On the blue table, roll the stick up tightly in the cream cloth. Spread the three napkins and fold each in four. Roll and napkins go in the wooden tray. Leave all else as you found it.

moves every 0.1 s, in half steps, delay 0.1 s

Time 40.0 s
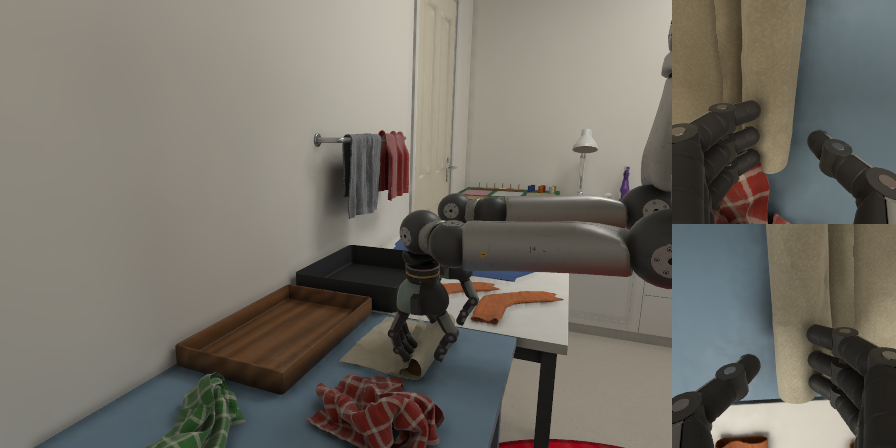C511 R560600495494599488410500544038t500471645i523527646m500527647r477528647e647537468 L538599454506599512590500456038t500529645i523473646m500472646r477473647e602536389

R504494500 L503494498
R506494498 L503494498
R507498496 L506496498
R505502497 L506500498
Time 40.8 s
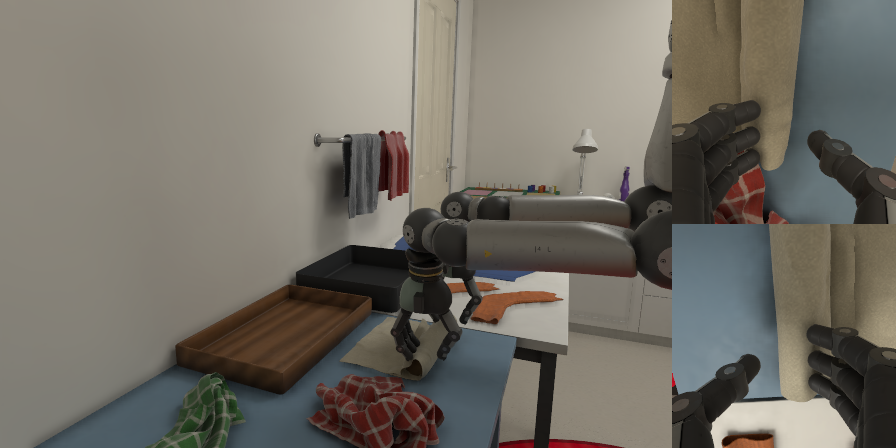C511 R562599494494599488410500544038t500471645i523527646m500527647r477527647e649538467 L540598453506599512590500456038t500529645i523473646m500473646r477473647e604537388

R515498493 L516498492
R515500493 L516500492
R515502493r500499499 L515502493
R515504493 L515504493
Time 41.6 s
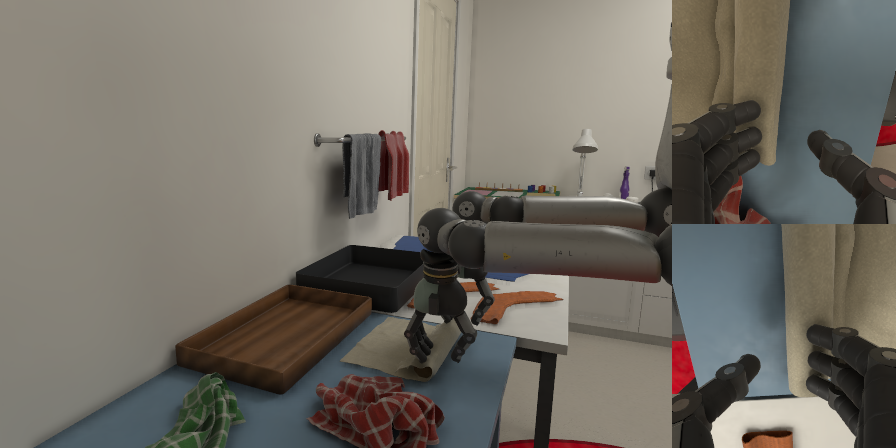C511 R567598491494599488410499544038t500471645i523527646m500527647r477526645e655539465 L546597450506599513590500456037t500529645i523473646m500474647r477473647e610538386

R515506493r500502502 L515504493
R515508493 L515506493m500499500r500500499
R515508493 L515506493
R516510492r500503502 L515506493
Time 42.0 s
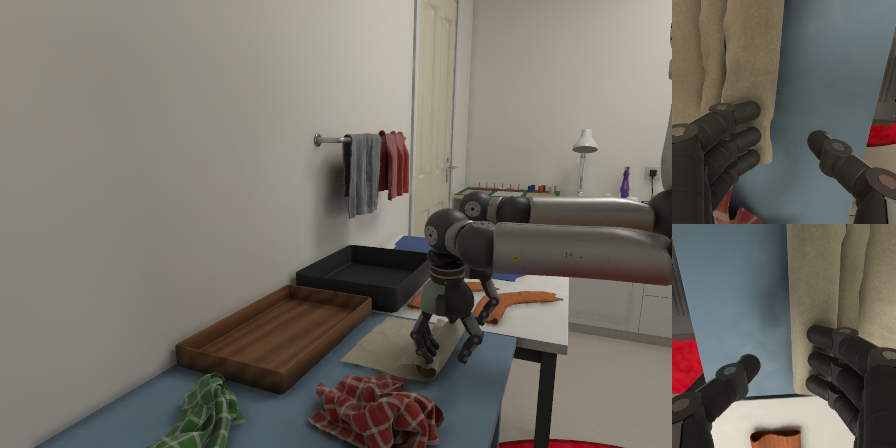C511 R570598490493599488410499544038t500471645i523527646m500527647r477524645e658539464 L548598449506599513590500456037t500529645i523473646m500474646r477473646e613538384

R515510493r500505502 L513506494
R513510494r500506503 L511506495
R513508494 L513504494m500498501r500500501
R513508494r500506502 L513504494
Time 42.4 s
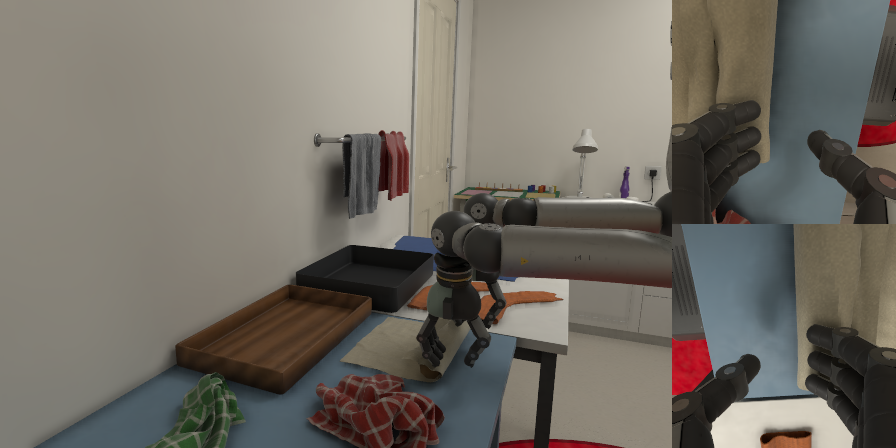C511 R573599488494599488410500544038t500471645i523527646m500527647r477526647e661539463 L551598448506599512590500456037t500529645i523473646m500473647r477473646e615539382

R511510495r500505501 L511506495
R507508496 L510506496
L505504497
Lm500501499
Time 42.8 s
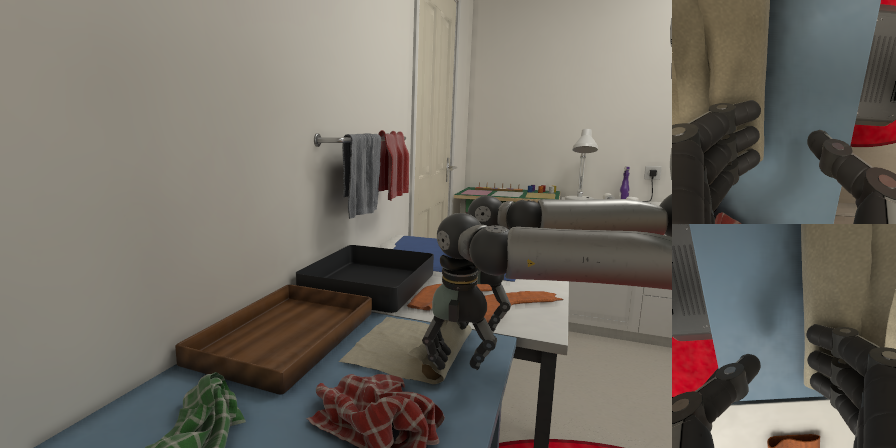C511 R574600488494599488410500544038t500471645i523527646m500527647r477529648e662539462 L553599447506599512590500456039t500529645i523473646m500472647r477473647e616539381

Rr500501499
Rr500500499
hold
R502500499r500498499
Rr500498500
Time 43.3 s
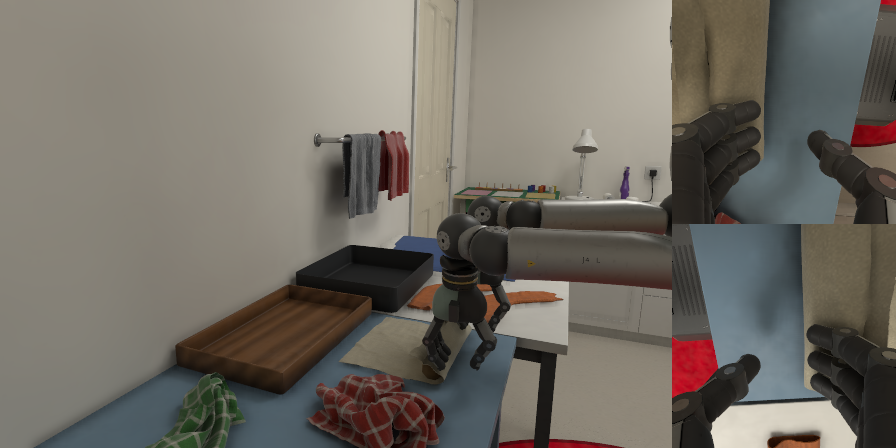C511 R574600488494599488410500544038t500471645i523527646m500527647r477529647e662539462 L553599447506599512590500456038t500529645i523473646m500473646r477473647e616539381

Rr500498500
hold
R502502499
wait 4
R502494499t500499500i500502500m500501500r500501500 L500494500t500501500i500499500m500499500r500499500
R500486500t500495500i500505500m500505500r500505500 L498486501t500505500i500496500m500495500r500495500
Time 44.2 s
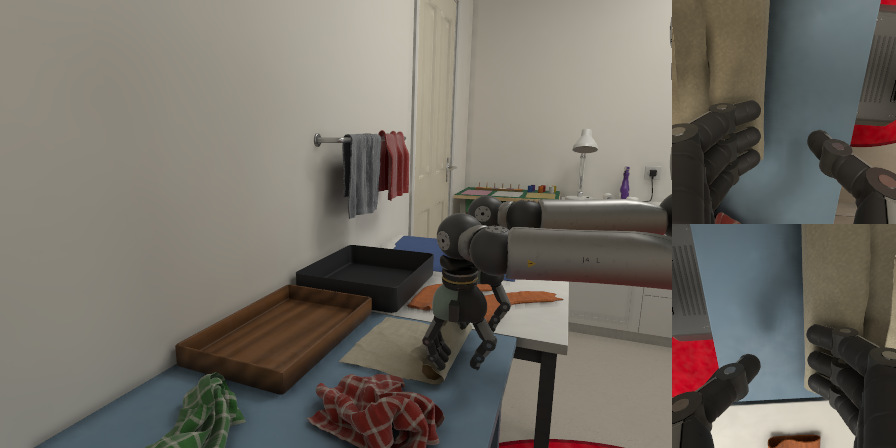C511 R574600487494599487410500544038t500471645i523527646m500527647r477527647e662539462 L553599447506599512590500456038t500529645i523473646m500473646r477473647e616539382

R493484504t500494500i500506500m500506500r500506500 L493484504t500506500i500494500m500494500r500494500
R485486507 L488488508i500495500
R479492511 L480492510
R474498512 L474498512e481498512
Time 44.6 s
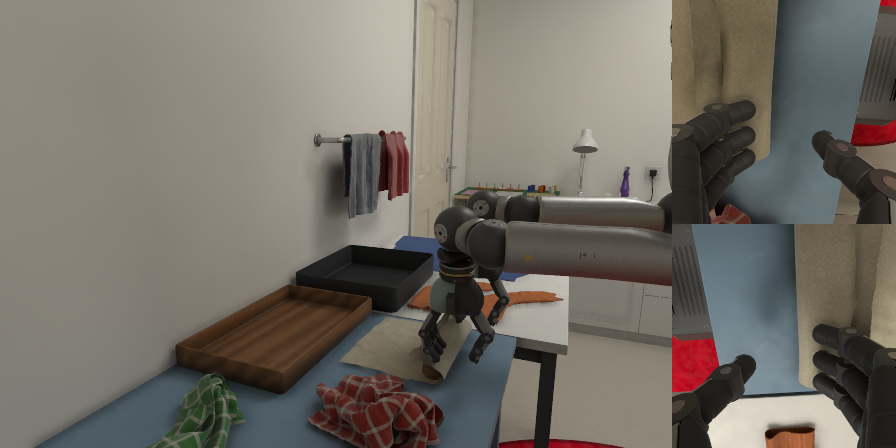C511 R572596489494599488410500544048t500467645i523532646m500532647r477532647e659539464 L551596448506599512590500456048t500533645i523468646m500468646r477468647e614538384

R474502512 L474502512e480498510
R478504510 L479506511e480496510
R484510508 L482508509
R490516504 L490514504
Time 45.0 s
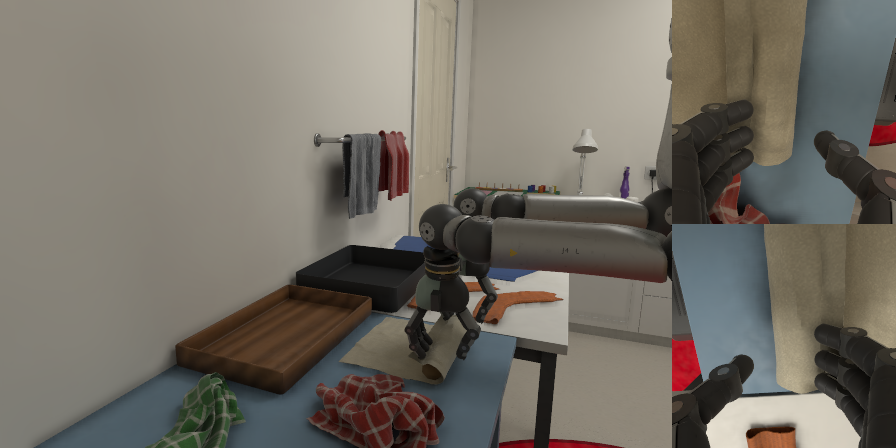C511 R566597491494599487410500544049t500466645i523533646m500533647r477533647e653539466 L545596451506599512590500456049t500534645i523467646m500467646r477467647e610538386

R494518502 L494518502
R498518501 L498520501
R500520500 L500520500
R502520499 L502520499
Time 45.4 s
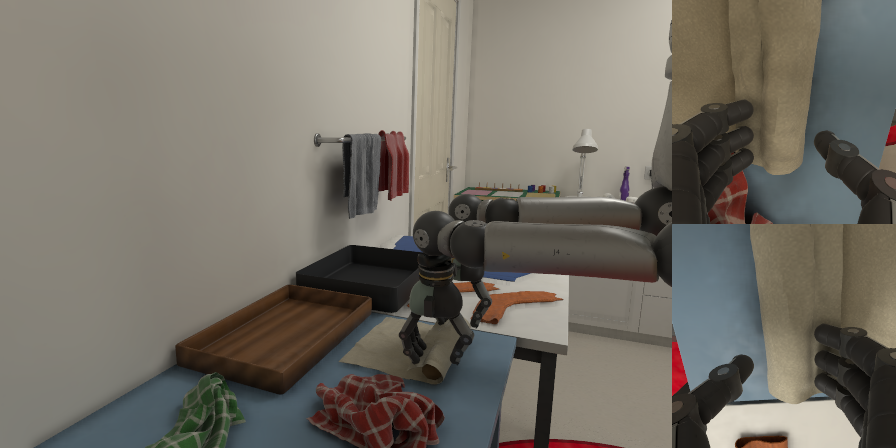C511 R565601492494599487410500544049t500466645i523533646m500533647r477533647e652538465 L543600451506599512590500456049t500534645i523467646m500467646r477467647e608538386

R502516499 L502516499
R502514499 L502514499
R502512499 L502512499
R502510499 L502510499
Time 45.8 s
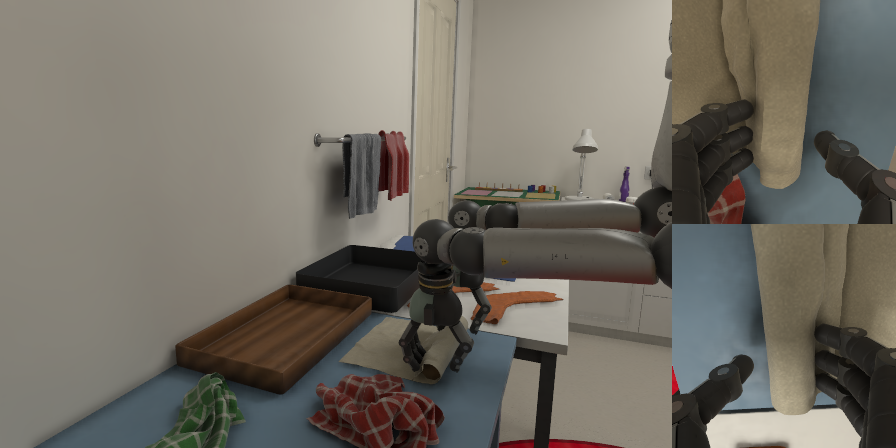C511 R565604492494599488410500544050t500466645i523533646m500533646r477533647e652538465 L543603452506599512590500456049t500534645i523467646m500467646r477467647e608538385

R502506499
hold
hold
R500502500t500503500i500497500m500497500r500496500 L500502500t500497500i500503500m500503500r500504500
Rt500505500i500493500m500493500r500493500 L497502499t500495500i500507500m500505500r500506500
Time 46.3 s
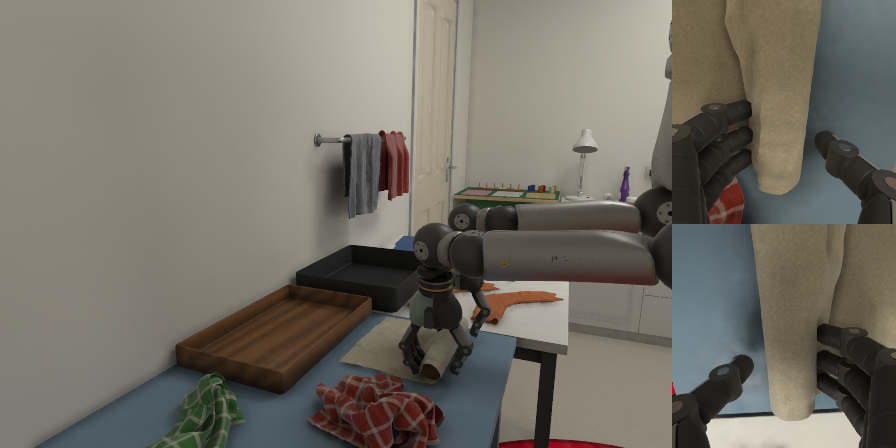C511 R565605492494599488410500544050t500466645i523533646m500533646r477533647e651538465 L543604452506599512590500456049t500534645i523467646m500467646r477467647e608538385

R498502501i500490500m500490500r500495500 Li500505500
R498502501t500505500i500495500m500495500r500495500 L498500501t500495500i500505500m500505500r500506500
R498500501t500505500i500495500m500495500r500495500 Lt500495500i500505500m500505500r500505500
Rt500505500 L498502501t500495500i500505500m500505500
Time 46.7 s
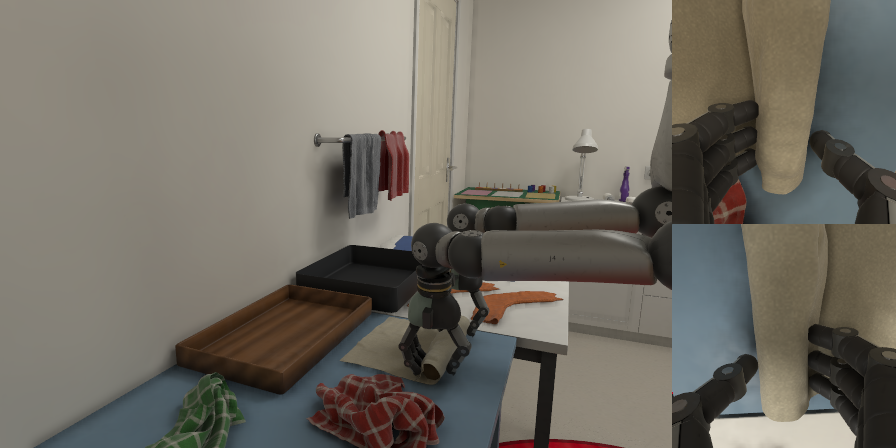C511 R564605492494599488410500544038t500470645i523526646m500526647r477527647e651538465 L543604452506599512590500456039t500529645i523473646m500472646r477474647e607538386

Rt500501500i500499500m500499500r500499500 L500502500t500497500i500501500m500501500
Rt500512497i500494499m500493499r500494499 Lt500487496i500506498m500506498r500507498
Rt500522493i500488497m500488497r500489497 Lt500479493i500511497m500511497r500511497
Rt500528490i500485496m500485496r500486496 Lt500478492m500512497r500511497
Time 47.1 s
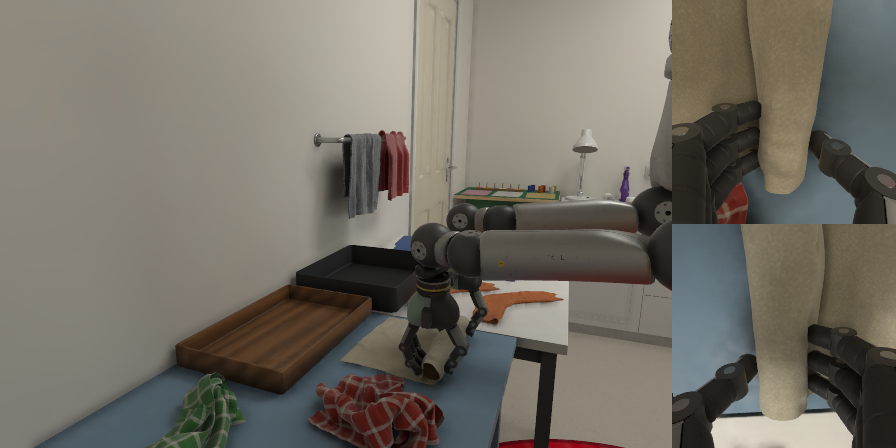C511 R564605493494599488410500544036t500471645i523526647m500525647r477525647e651538466 L542604452506599512590500456036t500527645i523474647m500474646r477479646e607538386

Rt500524491i500487496m500487496r500488496 Lt500479493m500512497
Rt500523492 Lt500480493r500504498
Ri500487497 Lr500501499
Lt500483494i500511497m500511497
